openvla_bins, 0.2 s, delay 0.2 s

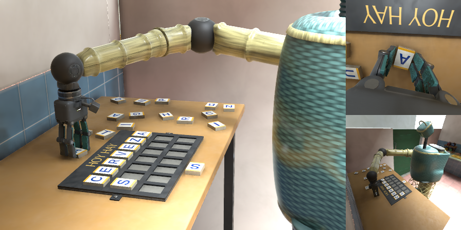R -281 92 1312, 2 95 32, -50 29 -82, 47. Base. Camera 508, -3 -95 -31

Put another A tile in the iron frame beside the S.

128 126 128 128 128 128 75 128 128 128
